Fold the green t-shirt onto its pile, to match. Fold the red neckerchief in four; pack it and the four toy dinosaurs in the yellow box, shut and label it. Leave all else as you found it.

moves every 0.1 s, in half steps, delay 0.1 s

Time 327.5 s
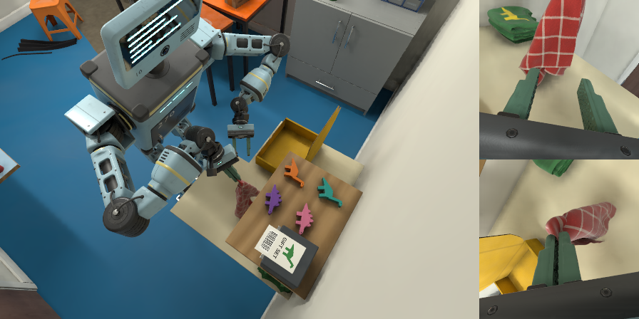C563 R490723343547584472412540473002e415687300 L493754382506527404400498494040e533711493

R505496506518528496500 L490506500504486501500
R504498505519528495500 L490506500504486501500
R505498506519528495500 L491508498504488501500
R505498506520528498500 L491508498503488500500
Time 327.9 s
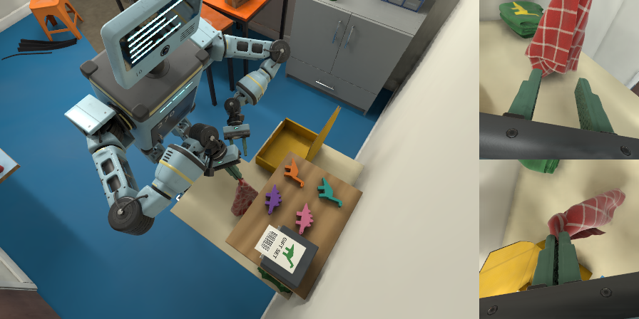C563 R491723344544586474411545498002e418688301 L491756382515530406401498484039e533714488

R505496506520528498500 L491506498503486500500
R504496508518528496500 L490506500504486501503
R505496506518530496500 L490508500504488501497
R505496506518528496500 L490508500504488501500e496518466
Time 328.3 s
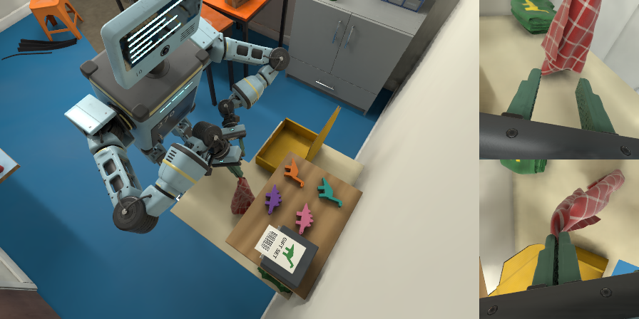C563 R492722346540589477415546527002e420690302 L488757382525533409404499473036e532719481

R504498508520528498500 L490506500504488501496e493518464
R505496506520528498500 L491506498503488500500
R505496506518528496500 L491506498503486500500
R505498506518528496500 L490508500504486501500
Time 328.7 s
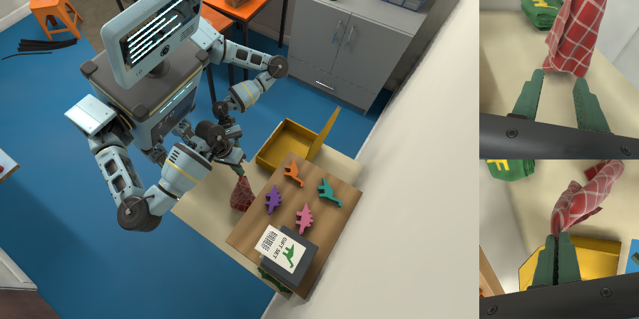C563 R493721347538591482425542551002e422692303 L486759382534536413407499464035e530724474

R505496506518528496500 L490508500504488501500
R504496505515522497500e503498502 L493506499503490500500
R502498504511516499500 L494504501503492500500
R502498501506510499500
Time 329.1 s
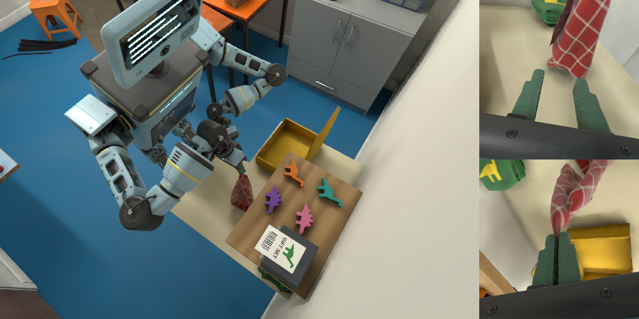C563 R494720348538591485434538565002e422692304 L485760382539538416409500458035e528728469

hold
hold
R500500500
hold
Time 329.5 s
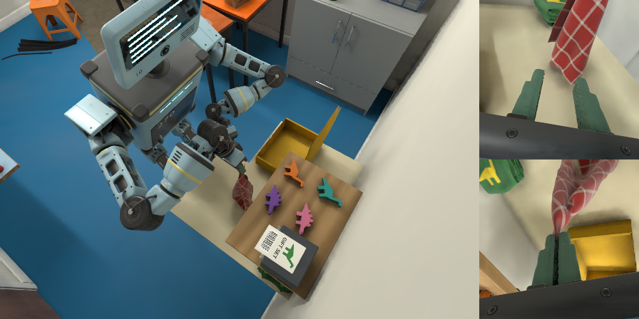C563 R494720348537592485435537566002e423692304 L485760382540538416410500457035e528728469

hold
hold
hold
hold
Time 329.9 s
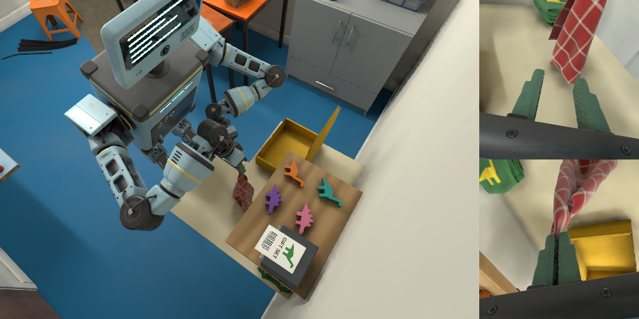C563 R494720348537592485435537566002e423692304 L485760382540538416410500457035e528728469

hold
hold
L502500501
L509500502500506500500
L520502503498516499500
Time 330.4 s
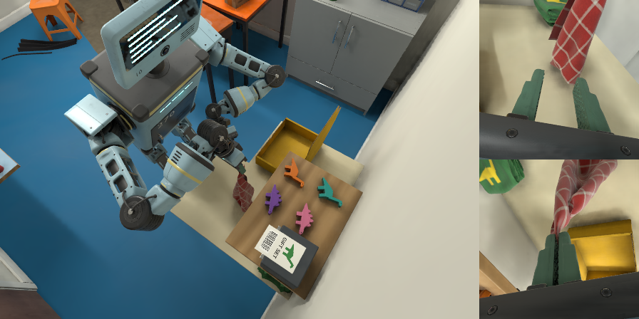C563 R494720348537592485435537566002e423692304 L485760382539538416409500458035e528727470

L534504501496524499500
L543504500496530499504
L545506497497534500500
L543506490497534500500
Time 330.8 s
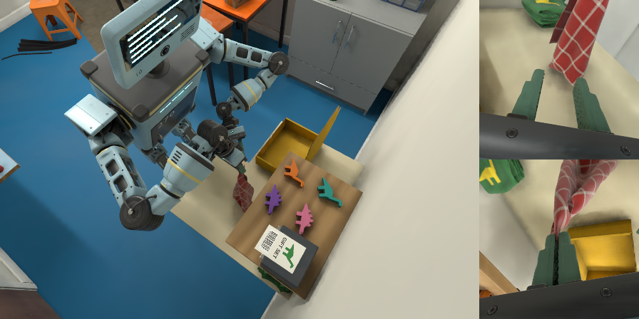C563 R494720348537591485435537566002e423692304 L493761382523535409403500476039e533715486

L538508484497534500497
L536508477496534499500
L534508473496536499500
L530508471497534500500
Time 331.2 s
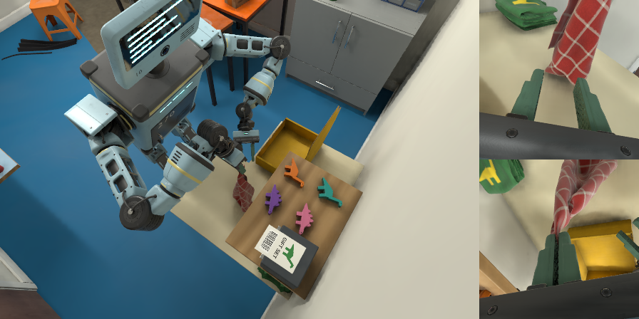C563 R494720348537591485435537566002e423692304 L501763378499533406400500501036e533711493

L528508471497530500500
L522508474497526500500
L521510476498522499500
L520508478498518499500
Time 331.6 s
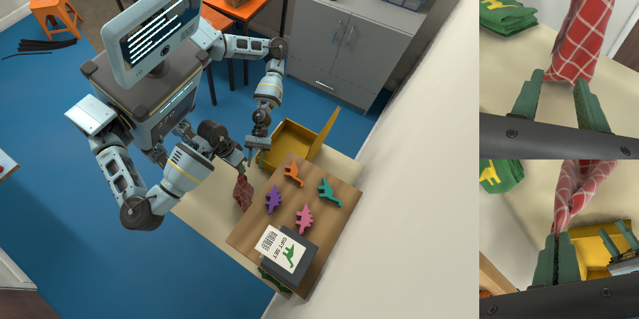C563 R494720348537592485435537566002e423692304 L507765372479532408403500523036e529720494

L518508481497516500500
L511504489499510502500
L504502495500504500500
hold
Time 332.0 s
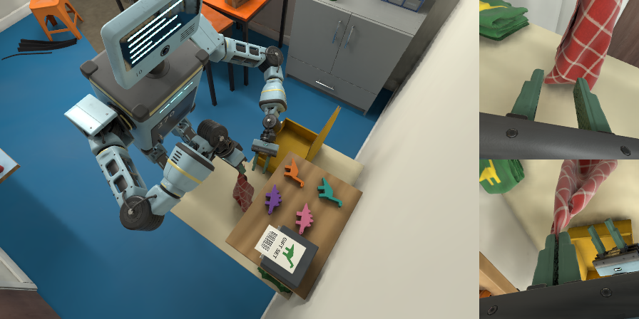C563 R494720348537592485435537566002e423692304 L511766369470531410405500532036e527727493

L497500500
L500500500500500500503
L501500493500502500500
L496502482500504500492
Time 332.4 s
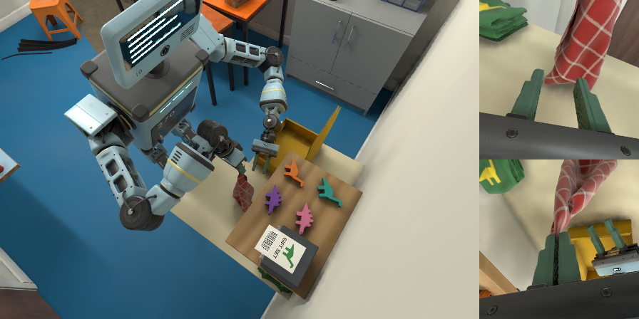C563 R494720348537591485435537566002e423692304 L510766368469531410406500533039e527728492

L495504471503506500500
L494506462504508498496
L491508460504508498500
L487510462504508498500
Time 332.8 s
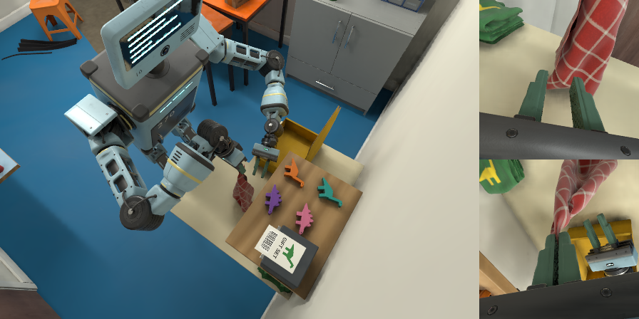C563 R494720348537592485435537566002e423692304 L509767362465533412407500537027e528728483

L487510462
L487510462500502500500
L485512461
L484512462
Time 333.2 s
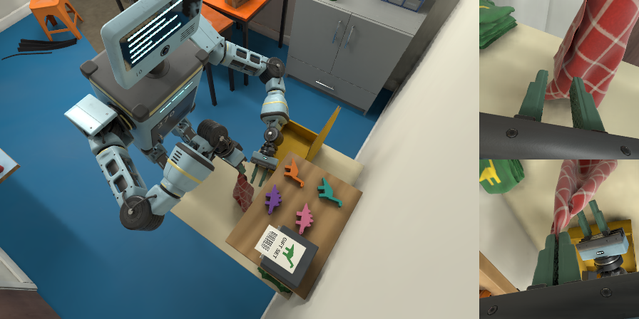C563 R494720348537592485435537566002e423692304 L506770352462534414409500541027e527730474

L485512471
L490508480
L495506491
hold
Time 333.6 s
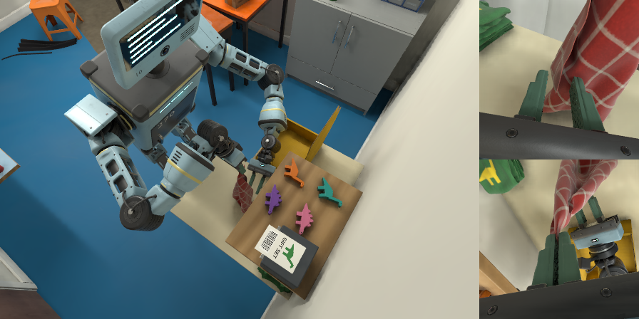C563 R494720348537592485435537566002e423692304 L503772348462534414408500540027e526732469

hold
L500500500
hold
hold
L501500498500500500495
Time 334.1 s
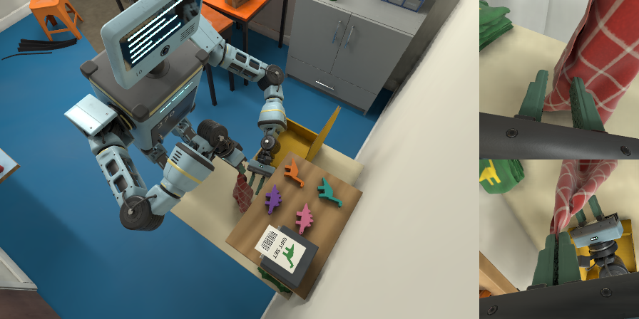C563 R494720348537592485435537566002e423692304 L503772348462534414408500540027e526732469

L499502494
L499502492500500500491
L499504492
L501502493
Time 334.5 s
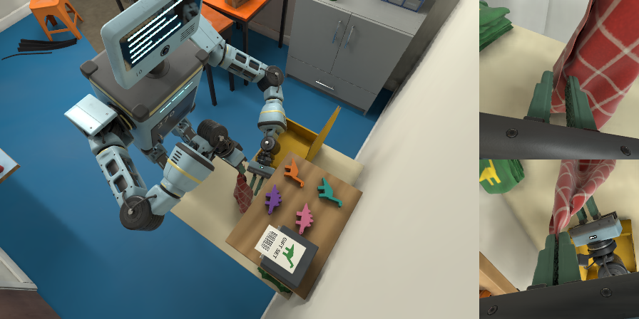C563 R494720348537592485435537566002e423692304 L503772346462534414408500540016e526732468

L501502496
hold
hold
L498500499500500500493
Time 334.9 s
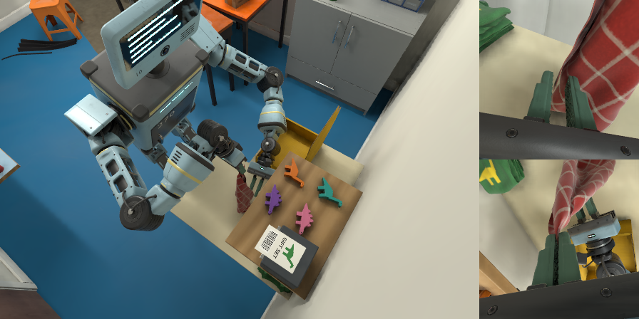C563 R494720348537592485435537566002e423692304 L503772345462534414408500540016e525732467

hold
L500500500
hold
L500500500500500500495
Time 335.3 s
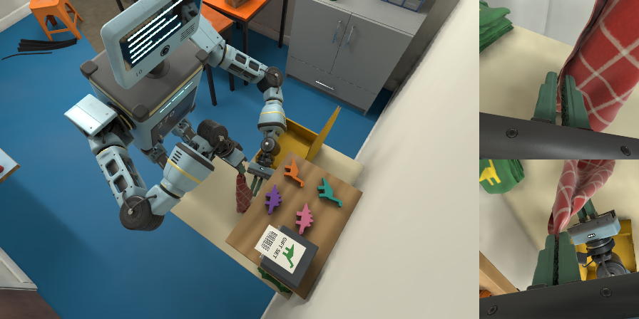C563 R494720348537592485435537566002e423692304 L503772345462534414408500540007e525732467

hold
L500500500
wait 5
R491502498 L499498512505500496500
R482504497500498503500 L497496523510502490500
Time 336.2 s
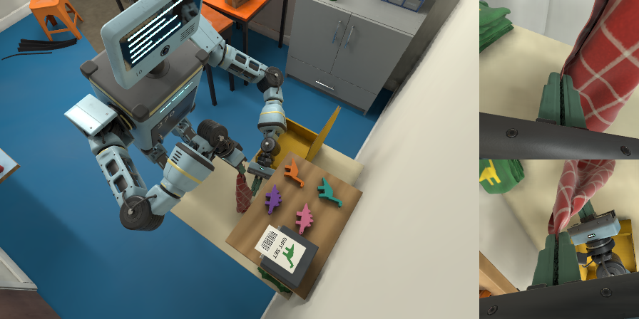C563 R494720348537592485435537566002e422692303 L503773346462535414408500540002e526730467

R473506492501498506500 L496490535517504485500
R466510491499498507500 L496488545522504482500
R466510491499498507500 L496484545522502482500e536362483
R471510492501496506500 L494486541521504483500e520362468
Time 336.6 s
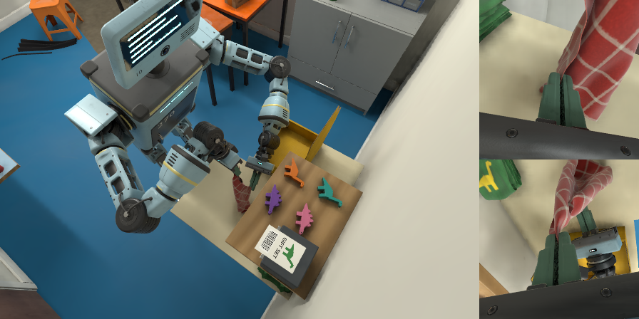C563 R488722347534593485433535565002e418693301 L503770354466549420410506542002e535706466

R471508492501498506500 L488484539519504485500
R469508491501498506500 L492480539521504483500
R469508491499498504500 L498480539521502483500
R475508493499498504500 L498484529518502486500
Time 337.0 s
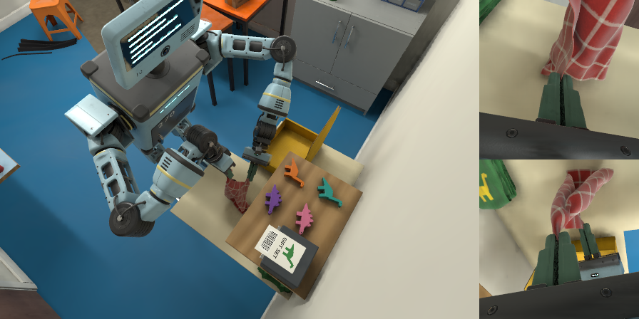C563 R481724345531594487430532564002e413694299 L501765362471564429412511546002e532674454

R481504495499498504500 L497486520514502488500
R485504496 L497486518511502489500e476446482
R485504496500500503500 L497486518510502490500e484460495
R487504497500500503500 L495488516511502493500e487470497
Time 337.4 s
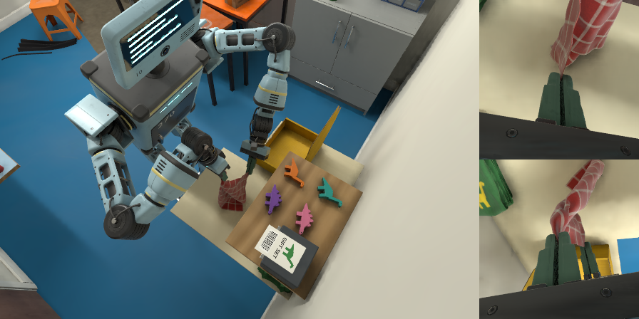C563 R477725344528595486428530563002e410695298 L501761368477574437413514548002e527661450

R488504499500498503500 L494490511508500493500e488476496
R490502497 L494488508506500495500e490480497
R491502495500500503500 L495488506506502495500e490480497
R490502497 L494490508506502495500e490480497
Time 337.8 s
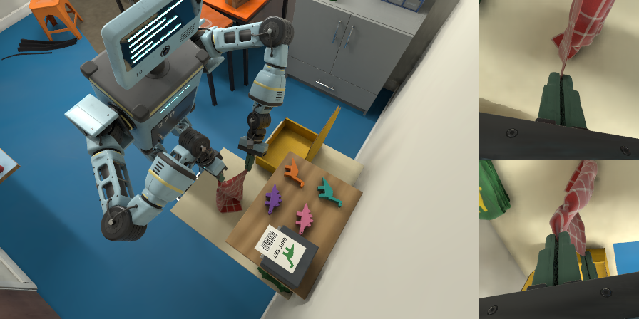C563 R474725343527595487428529562002e409695297 L500759369479577440414515549002e525656449

R490504497 L495492509506502495500e490482497
R491502498499498502500 L495488509506500492500e488480499
R490504497 L493488509508502493500e485476496
R485504496500498503500e486492495 L492482514511502493500e475464493
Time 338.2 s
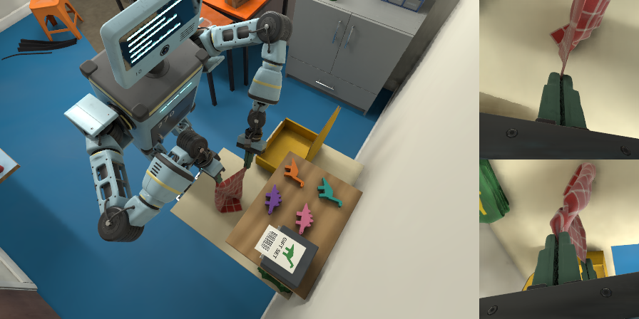C563 R472726343526596487427528562002e407695296 L498757371483581444415517550002e522652449

R481504495e481484492 L491474515513502490500e466454491
R476506494499500504500e478482493 L489472517514502488500e459448488
R474506495501498506500e478488493 L484468521515502487500e450442486
R472508491501498506500 L482460519517502485500e460450502
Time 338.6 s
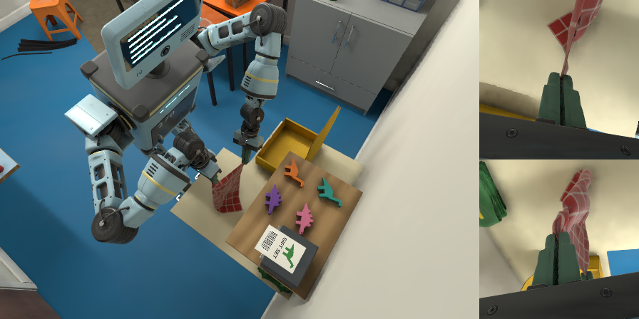C563 R468727342523596487425527561002e402692295 L496751374488587452417518553002e514641447

R469510491501498506500 L477456520517504485500e496482528
R468508493499498507500 L474452518514504488500e541522552
R469508494499498507500 L473450515512502491500e561552552
R471508492499498507500 L474448510509502492500e549550535
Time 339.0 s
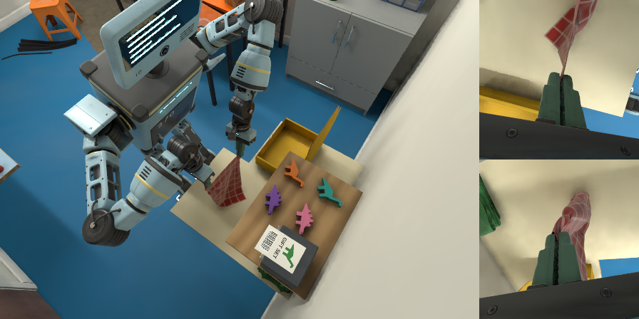C563 R461729340519597488423523560002e397692293 L491741378496592462420520557002e519643455

R472508491499498504500 L476454504508502493500e523526516
R476508492499498504500 L479464501506500495500e504510498
R485504496 L487478500505500496500e500502497
Le500500497
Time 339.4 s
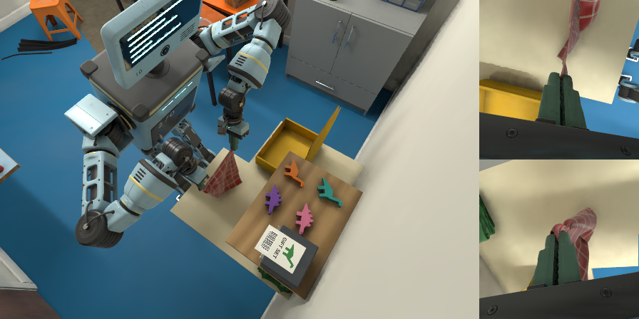C563 R456731338516598488422520559002e393693292 L486731379500594467421521558002e522646457

L502500501
hold
hold
R500500497
